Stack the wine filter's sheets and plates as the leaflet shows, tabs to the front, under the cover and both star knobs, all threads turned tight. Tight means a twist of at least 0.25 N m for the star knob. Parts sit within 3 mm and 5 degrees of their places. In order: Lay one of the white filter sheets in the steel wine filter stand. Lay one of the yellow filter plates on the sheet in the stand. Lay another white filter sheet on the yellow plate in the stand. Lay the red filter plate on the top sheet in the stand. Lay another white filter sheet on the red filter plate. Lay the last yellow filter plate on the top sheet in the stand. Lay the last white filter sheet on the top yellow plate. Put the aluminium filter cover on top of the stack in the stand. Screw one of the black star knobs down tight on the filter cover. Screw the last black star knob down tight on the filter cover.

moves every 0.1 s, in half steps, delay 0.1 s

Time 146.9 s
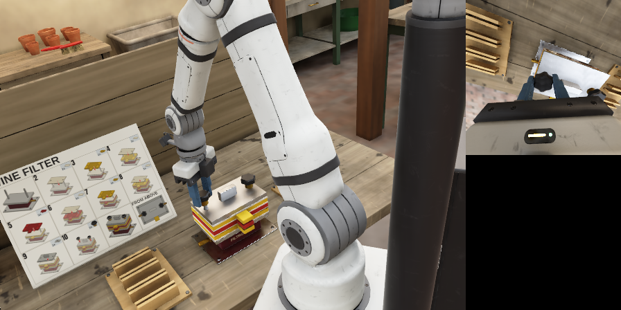C531 R460655457500600500552500585037e495523413

R504498498
R506494499
R506496499
R506502499
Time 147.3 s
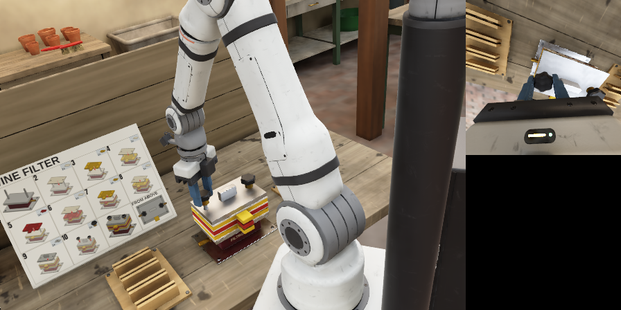C531 R461655457500600500552500585037e496523412

R504512500
R503516501
R501520502
R500522500
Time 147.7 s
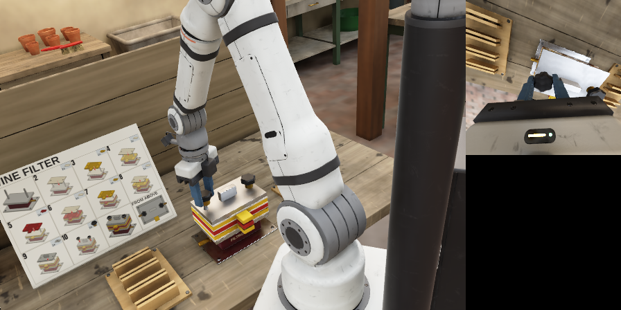C531 R462655457499600500553500585037e496523413

hold
hold
R500514500
R500506500
R499500498
